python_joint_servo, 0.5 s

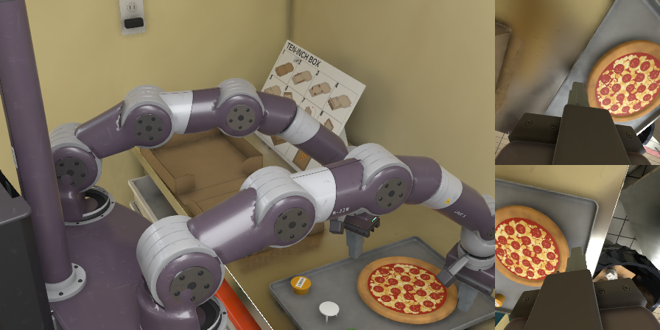R joints 14 69 5 52 8 48 -31, 622 -307 944, 12 8 -99, 20 -98 -5, 0. L joints -27 63 13 53 -4 43 42, 569 -58 942, 14 -2 -99, 21 -98 5, 0. Torso joints 810. Base. Camera -277 -814 1788, 51 70 -49, 81 -59 0
right.servo_j([0.248, 1.211, 0.090, 0.904, 0.144, 0.839, -0.539])
right.gripper.move(0.000)
left.servo_j([-0.469, 1.102, 0.225, 0.934, -0.068, 0.749, 0.731])
left.gripper.move(0.000)
torso.move(0.810)
base.move(0.000, 0.000, 0.000)

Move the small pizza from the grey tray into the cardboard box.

right.servo_j([0.232, 1.304, 0.075, 0.828, 0.142, 0.834, -0.522])
left.servo_j([-0.470, 1.209, 0.200, 0.847, -0.068, 0.753, 0.732])
